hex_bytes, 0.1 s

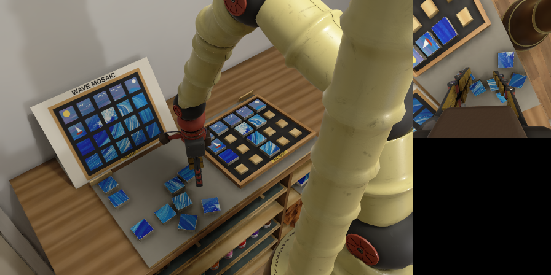R -70 844 699, 0 100 2, 15 2 -99, 59. Base. Camera 940, -3 70 71, 100 5 0

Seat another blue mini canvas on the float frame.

6C28A981F8047F96B58E5800800800
